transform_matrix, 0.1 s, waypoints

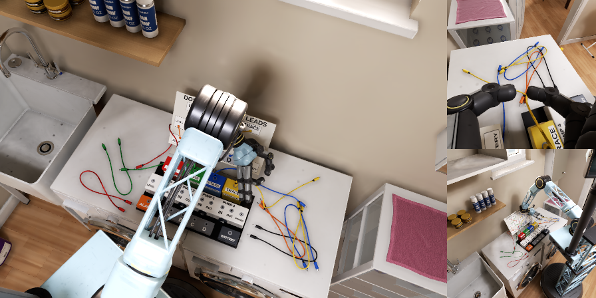R 712 11 214, 1 -80 -60, -100 -1 0, 15, tips 0 -20 158, 30 125 156, 0 18 160, -30 117 164. Base. Camera 169 -161 1401, 39 27 -88, 64 -76 5
matrix: 0.011 -1.000 0.007 0.712 -0.599 -0.012 -0.800 0.011 0.800 0.004 -0.600 0.214; gripper: 0.015; thumb: 0.000 -0.020 0.158; index: 0.030 0.125 0.156; middle: 0.000 0.018 0.160; ring: -0.030 0.117 0.164
base: 0.000 0.000 0.000

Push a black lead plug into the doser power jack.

matrix: 0.000 -1.000 -0.005 0.716 -0.611 0.004 -0.792 0.003 0.792 0.003 -0.611 0.214; thumb: 0.000 -0.019 0.157; ring: -0.030 0.121 0.160
